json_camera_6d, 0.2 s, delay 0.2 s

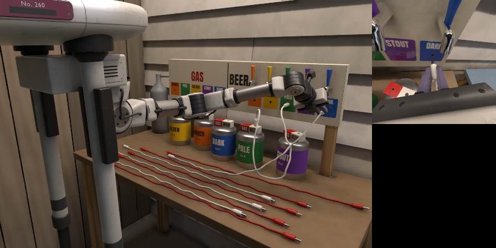R 521 -50 1091, 70 38 60, 70 -20 -69, 14. Base. Camera 539, -1 -96 -27
{"arm": {"position": [0.521, -0.050, 1.091], "rotation": [0.144, -0.902, 0.406, 0.697, -0.199, -0.689], "gripper": 0.014}, "base": [0.000, 0.000, 0.000]}

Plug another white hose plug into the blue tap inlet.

{"arm": {"position": [0.537, -0.056, 1.106], "rotation": [0.144, -0.902, 0.408, 0.697, -0.200, -0.689], "gripper": 0.000}, "base": [0.000, 0.000, 0.000]}
